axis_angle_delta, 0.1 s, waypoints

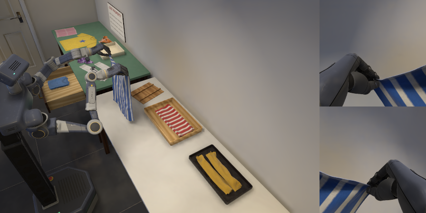R 674 -90 1322, 75 1 -67, 67 0 75, 0, tips 15 38 125, 21 51 126, 4 49 125, -13 47 122, -28 49 109. L 674 212 1322, 74 0 -67, -67 0 -74, 0, tips 15 -37 126, 22 -49 125, 4 -49 126, -12 -47 122, -28 -49 110. Base. Camera 223 -1314 2159, 38 65 -66, 86 -50 0

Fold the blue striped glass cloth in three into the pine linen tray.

right position: 0.0 0.0 0.0; rotation: -0.91 0.04 -0.40 0.2; gripper: 0.1; thumb: 0.2 2.1 -0.8; index: -0.1 -1.2 -0.5; middle: 0.1 -0.5 -0.3; ring: 0.0 0.1 0.0; little: 0.0 0.0 0.0
left position: 0.0 0.0 0.0; rotation: 0.68 0.07 0.73 0.4; thumb: 0.2 -2.1 -0.8; index: -0.2 1.1 -0.5; middle: 0.0 0.7 -0.4; ring: 0.0 -0.1 0.0; little: 0.1 0.0 0.0
base: 2.7 -5.2 0.1
